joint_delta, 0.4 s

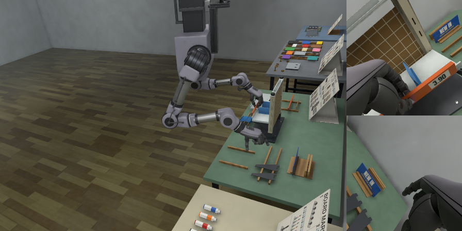R joints -32 8 132 -1 -48 -1, 351 -303 225, 26 -12 -96, 96 12 25, 64, tips 15 -7 124, 25 100 126, 5 43 74, -11 40 66, -27 37 59. L joints -24 9 124 18 -59 -13, 354 265 167, 7 -3 -100, -95 29 -8, 2, tips 15 -37 124, 21 -55 125, 5 -55 125, -12 -43 56, -28 -40 51. Torso joints 572. Base. Camera 297 -1497 1095, -27 83 -49, 96 25 -10

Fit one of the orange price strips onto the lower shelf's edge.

R500501500500500501501t500500500i500500500m500500500r500501500l500500500 L513487485490502488498t503480492i499512495m500511494r500500500l500500500 B500500500
